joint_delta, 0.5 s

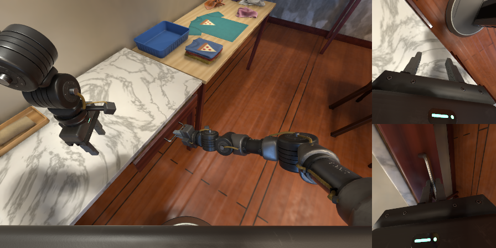R joints 49 15 -99 67 5 -6 -29, 582 48 740, 48 72 -50, -28 -41 -87, 10. L joints 113 42 -114 139 -72 5 94, 380 270 1012, 0 -1 -100, -100 0 0, 60. Torso joints 778. Base. Head 0 54. Camera 123 0 1464, 58 0 -81, 0 -100 0

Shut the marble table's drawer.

R500483505477498503505491 L500500500500500500499499 B500500500 E501500
